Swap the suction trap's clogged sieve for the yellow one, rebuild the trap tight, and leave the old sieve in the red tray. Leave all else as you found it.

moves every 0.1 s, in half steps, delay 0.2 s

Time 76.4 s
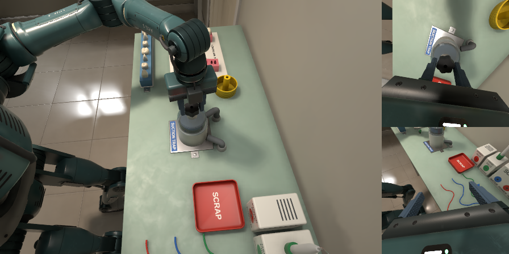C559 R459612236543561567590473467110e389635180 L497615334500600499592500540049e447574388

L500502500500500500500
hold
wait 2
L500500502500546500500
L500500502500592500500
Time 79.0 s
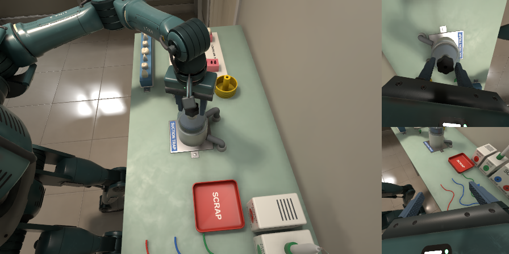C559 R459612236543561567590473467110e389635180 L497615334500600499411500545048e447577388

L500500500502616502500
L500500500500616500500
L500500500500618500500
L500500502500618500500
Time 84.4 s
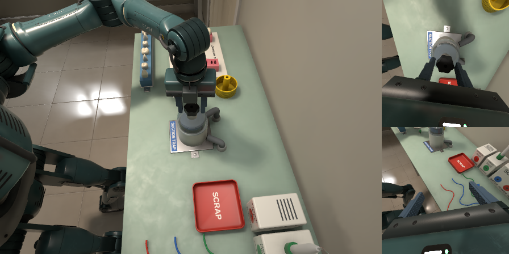C559 R459612236543561567590473467110e389635179 L497615334500600500594500467048e447575388

L500500498500614502500
L500500500500612500500
L500500500500612500500
L500500500500612500500
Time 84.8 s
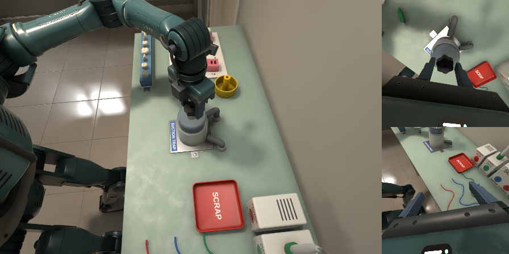C559 R459613236543561567590473467110e389635179 L497615334500600500541500409048e447575388

L500500500500614500500
L500500500500614500500
L500500500500614502500
L500500500500612502500
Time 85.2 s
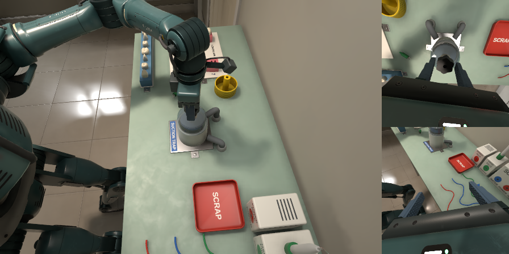C559 R459612236543561567590473467110e389635179 L497615334500600499472499404048e447576388

L500500500500612500500
L500500500500614500500
L500500500500614500500
L500500500500612500500
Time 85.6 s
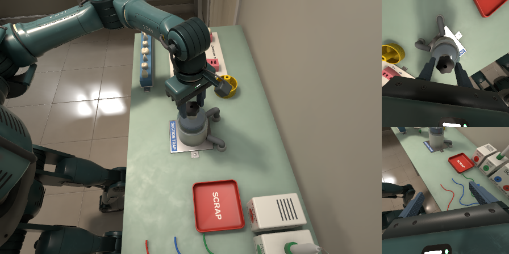C559 R459612236543561567590473467110e389635179 L497615334500600499407500464048e447576388

L500500500500612500500
L500500500500606500500
L500500500500570500500
hold
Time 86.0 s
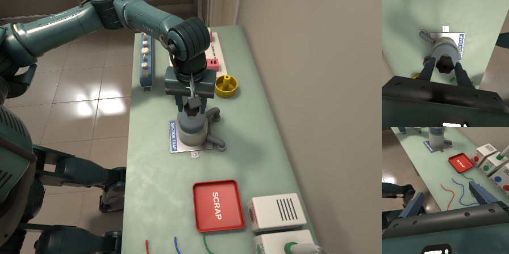C559 R459612236543561567590473467110e389635179 L497615334500600499407500538048e447577388

hold
L500500500500500500460
L500500500500500500460
L500500500500500500460
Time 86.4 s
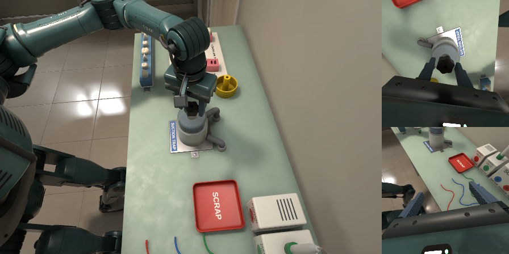C559 R459612236543561567590473467110e389635179 L497615334500600499410500543046e447577388

L502500500500498500490
L502500500500492500490
L502500500500454500490
L502500500500414500500
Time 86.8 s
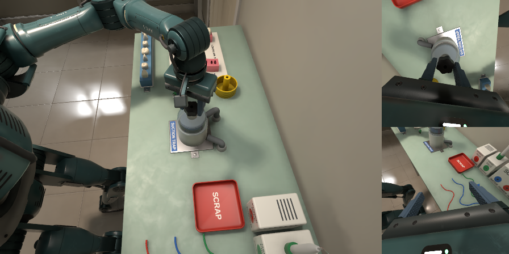C559 R459612236543561567590473467110e389635179 L497615334500600499409500541041e447577388

L502500500500392500500
L500500500500386500500
L500500500500386500500
L500500500500386500500e498488502
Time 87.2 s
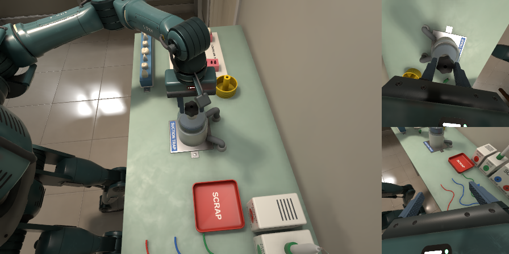C559 R459612236543561567590473467110e389635179 L497615334500600499407500464041e448577388

L500500500500386500500
L500498500500386498500
L500498500500388498500
L500498500500388498500
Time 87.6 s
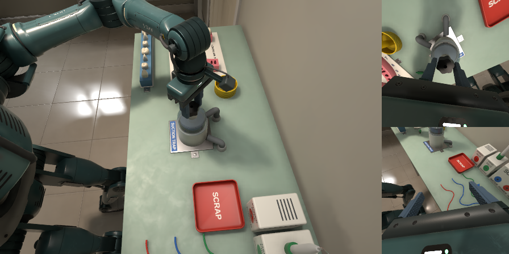C559 R459613236543561567590473467110e389635179 L497615334500600499453499412041e447575388

L500498500500386498500
L500498500500386498500
L500498498500386500500
L500498498500388500500
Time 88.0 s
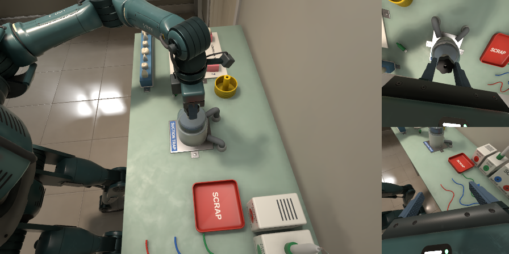C559 R459612236543561567590473467110e389635179 L497615334500600499540499409041e447575388

L500498498500388498500
L500498498500386498500
L500498498500386500500
L500498498500386500500
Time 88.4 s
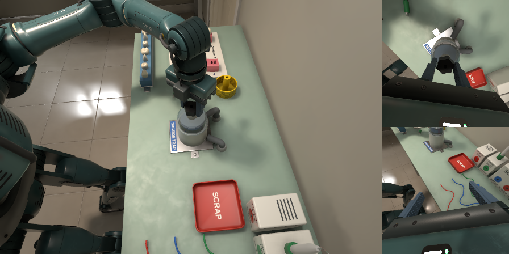C559 R459612236543561567590473467110e389635179 L497615335500600500590500457041e447575388

L500498498500388498500
L500496498500394498500
L500494498500432500500
L500490498500472500500
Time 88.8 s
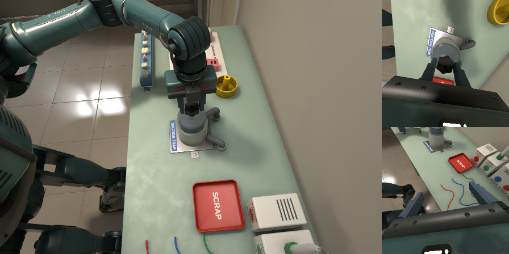C559 R459612236543561567590473467110e389635179 L497614334500600500591500540041e447574388

hold
hold
hold
L500490498
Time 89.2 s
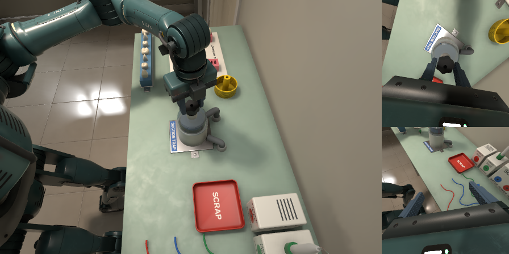C559 R459612236543561567590473467110e389635179 L497613334500600500589500545041e447574388

L498480502500502500500
L483474511500514500500e487474515
L462476526500526500500e474466534
L439484540500534500500
L423496551500536502500
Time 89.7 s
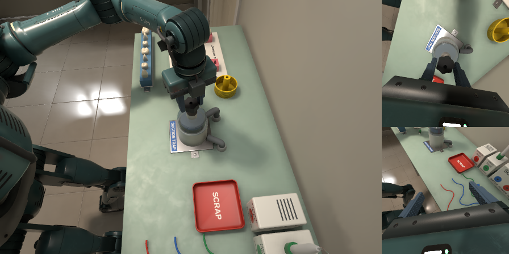C559 R459613236543561567590473467110e389635179 L495610336500600500592500539041e445569391

L419510553500538502500
L425520548500540502500
L433530542500540502500
L442540537500540502500
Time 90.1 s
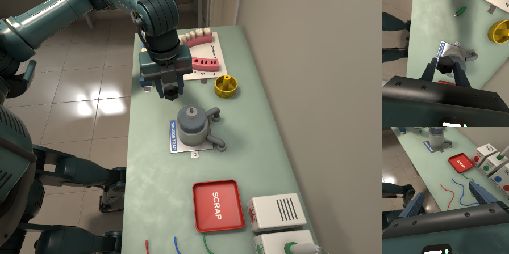C559 R459612236543561567590473467110e389635179 L478610347501600500599499510041e433571405

L450550533500540502500
L456560527500540502500
L467570522500540500500
L475580517500540500500
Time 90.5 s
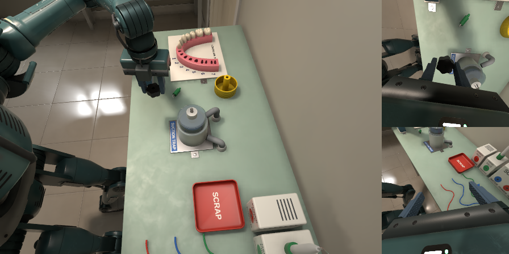C559 R459612236543561567590473467110e389635179 L468618353500600500599500485041e424577414

L483590511500540500500
L490594505502538500500
L494584502500532500500
L498566500500524500500
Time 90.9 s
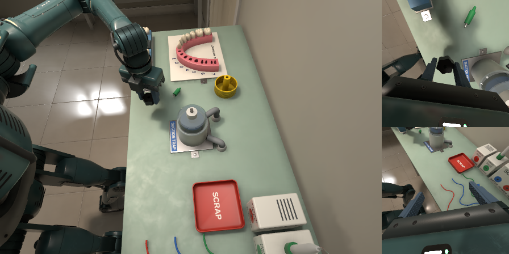C559 R459612236543561567590473467110e389635179 L463636356500600500590500457041e419584417

L500546502500514500500
L500530500
L500514500
L500504500
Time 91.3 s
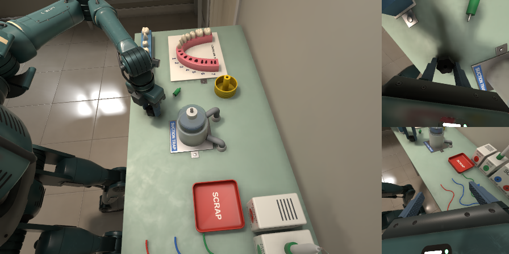C559 R459612236543561567590473467110e389635179 L463649356500600500583500444041e419588416

hold
hold
L500504500500500500513
hold
hold
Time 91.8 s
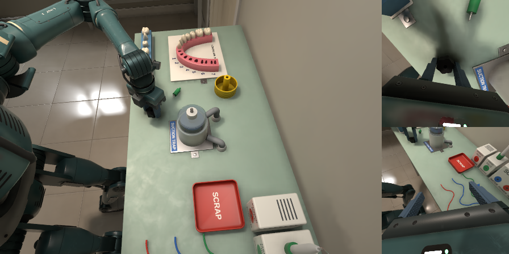C559 R459613236543561567590473467110e389635179 L463649356499600500583500444047e419588416

hold
L500484500500500498500
L502456500500504498500
L504430500502514494491
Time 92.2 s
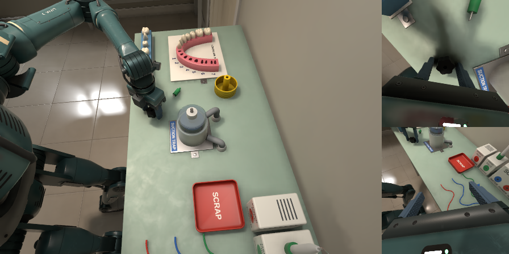C559 R459613236543561567590473467110e389635179 L463649356500600500583500444054e419588417

L506416498507526488500
L510414497507534484500
L516416493507536484500
L523424491507536484500
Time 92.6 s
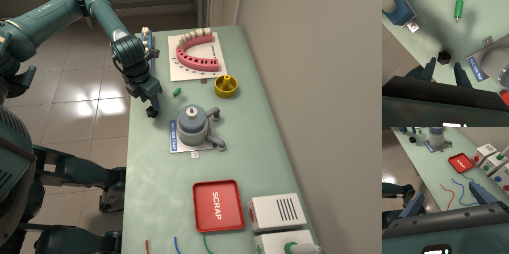C559 R459612236543561567590473467110e389635179 L464633356508600503572496431045e419583417

L525432487509536485500
L529440482509536485500
L535446478507536484500e521470483
L542452474507538484500e521472483
